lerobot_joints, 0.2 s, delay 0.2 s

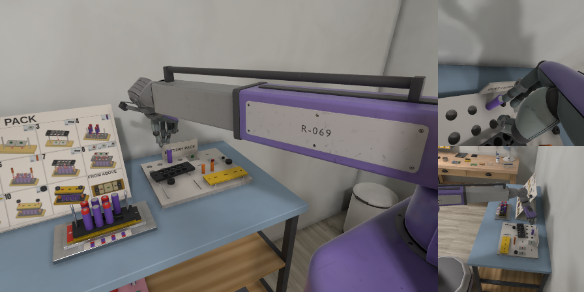R joints -18 86 250 -35 -72 72, 829 155 937, -1 0 -100, 68 -73 -1, 20, tips 14 30 122, 23 65 123, 6 65 123, -8 31 78, -18 32 70. Torso joints 691. Base. Camera -9 409 1317, 79 -45 -42, -50 -87 0
{"j1.pos": -18.0, "j2.pos": 86.0, "j3.pos": 250.3, "j4.pos": -34.5, "j5.pos": -72.4, "j6.pos": 71.8, "grip.pos": 21, "thumb_x.pos": 14.5, "thumb_y.pos": 29.9, "thumb_z.pos": 122.0, "index_x.pos": 23.4, "index_y.pos": 64.5, "index_z.pos": 123.1, "middle_x.pos": 6.5, "middle_y.pos": 64.7, "middle_z.pos": 122.7, "ring_x.pos": -8.3, "ring_y.pos": 31.3, "ring_z.pos": 78.3, "little_x.pos": -18.3, "little_y.pos": 32.2, "little_z.pos": 70.4, "t1.pos": 690.7, "forward.pos": 0.0, "left.pos": 0.0, "turn_left.pos": 0.0}

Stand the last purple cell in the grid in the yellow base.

{"j1.pos": -16.0, "j2.pos": 84.0, "j3.pos": 274.7, "j4.pos": -36.0, "j5.pos": -72.0, "j6.pos": 75.9, "grip.pos": 21, "thumb_x.pos": 14.6, "thumb_y.pos": 30.0, "thumb_z.pos": 122.1, "index_x.pos": 23.4, "index_y.pos": 64.6, "index_z.pos": 123.5, "middle_x.pos": 6.5, "middle_y.pos": 64.8, "middle_z.pos": 122.7, "ring_x.pos": -8.5, "ring_y.pos": 31.2, "ring_z.pos": 77.3, "little_x.pos": -17.8, "little_y.pos": 32.6, "little_z.pos": 70.2, "t1.pos": 690.8, "forward.pos": 0.2, "left.pos": -0.1, "turn_left.pos": 0.0}
